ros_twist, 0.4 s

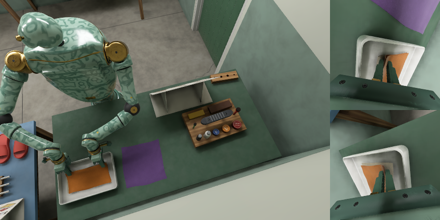R 569 -170 826, 52 7 -85, -84 -12 -52, 6. L 547 32 830, 52 8 -85, 84 12 53, 11. Base. Camera 735 393 2000, -39 5 -92, 14 99 0

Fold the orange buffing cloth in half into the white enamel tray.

right_twist: {linear: {x: -0.001, y: -0.002, z: 0.009}, angular: {x: 0.00, y: 0.00, z: 0.00}}
right_gripper: {position: 0.020}
left_twist: {linear: {x: -0.003, y: -0.001, z: 0.007}, angular: {x: 0.00, y: 0.01, z: 0.00}}
left_gripper: {position: 0.020}
cmd_vel: {linear: {x: 0.000, y: 0.000}, angular: {z: 0.000}}
